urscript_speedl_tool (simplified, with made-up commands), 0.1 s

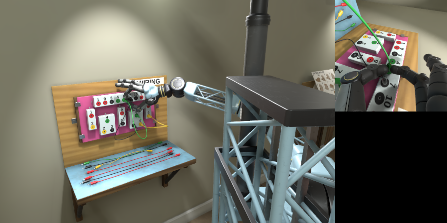R -218 277 1137, -98 22 2, -22 -96 -14, 4, tips 0 -19 159, 30 94 176, 0 8 162, -30 94 176. Base. Camera 1342, 0 29 96, 100 1 0

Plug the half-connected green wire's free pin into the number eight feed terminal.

speedl(in_tool([-0.009, -0.008, 0.006, 0.00, 0.00, 0.00]), a=5)
rq_move(255)
set_thumb([0.000, 0.000, 0.000])
set_index([0.000, 0.000, 0.000])
set_middle([0.000, -0.010, -0.010])
set_ring([0.000, 0.000, 0.000])
set_base([0.000, 0.000, 0.00])
